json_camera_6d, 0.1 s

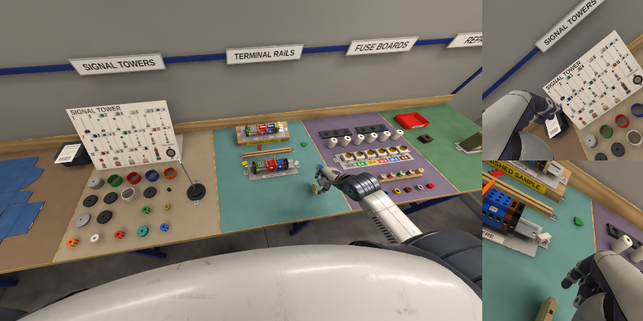R 338 103 703, -7 57 82, 8 -82 57, 39, tips 15 10 124, 15 84 125, 7 43 74, -10 40 66, -21 39 60. L -549 -39 250, 0 58 81, 15 80 -58, 96, tips 15 12 123, 21 -106 124, 4 -106 125, -13 -107 122, -28 -104 102. Base. Head -9 54. Camera 702, 0 -58 -81
{"right": {"position": [0.338, 0.103, 0.703], "rotation": [-0.994, -0.106, -0.013, 0.079, -0.815, 0.574], "gripper": 0.039, "thumb": [0.015, 0.010, 0.124], "index": [0.015, 0.084, 0.125], "middle": [0.007, 0.043, 0.074], "ring": [-0.010, 0.040, 0.066], "little": [-0.021, 0.039, 0.060]}, "left": {"position": [-0.549, -0.039, 0.250], "rotation": [0.989, -0.120, 0.086, 0.147, 0.804, -0.575], "gripper": 0.096, "thumb": [0.015, 0.012, 0.123], "index": [0.021, -0.106, 0.124], "middle": [0.004, -0.106, 0.125], "ring": [-0.013, -0.107, 0.122], "little": [-0.028, -0.104, 0.102]}, "base": [0.000, 0.000, 0.000], "head": [-0.149, 0.950]}

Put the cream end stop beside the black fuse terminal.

{"right": {"position": [0.338, 0.107, 0.707], "rotation": [-0.994, -0.106, -0.014, 0.079, -0.815, 0.574], "gripper": 0.039, "thumb": [0.015, 0.009, 0.124], "index": [0.015, 0.084, 0.125], "middle": [0.007, 0.043, 0.074], "ring": [-0.010, 0.040, 0.066], "little": [-0.021, 0.039, 0.060]}, "left": {"position": [-0.549, -0.039, 0.249], "rotation": [0.989, -0.120, 0.086, 0.147, 0.805, -0.575], "gripper": 0.096, "thumb": [0.015, 0.012, 0.123], "index": [0.021, -0.106, 0.124], "middle": [0.004, -0.106, 0.125], "ring": [-0.013, -0.107, 0.122], "little": [-0.028, -0.104, 0.102]}, "base": [0.000, 0.000, 0.000], "head": [-0.146, 0.950]}
